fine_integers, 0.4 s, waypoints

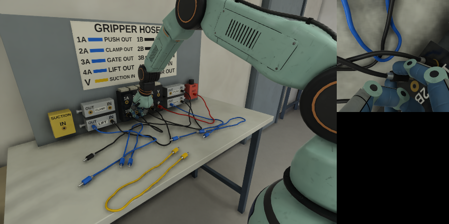R 697 -22 55, 40 1 -92, 92 1 40, 20, tips 0 28 100, 15 0 144, -11 3 142. Base. Camera -42 385 413, 72 -58 -37, -63 -78 -1
69693,-2153,5543,19862,20061,4278,2017,0,2812,10047,1470,-15,14361,-1107,283,14204,0,0,0

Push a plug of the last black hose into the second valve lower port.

70896,-3755,5956,19862,20065,4271,499,0,2818,10039,-432,-49,13416,356,-57,13418,4,-15,0
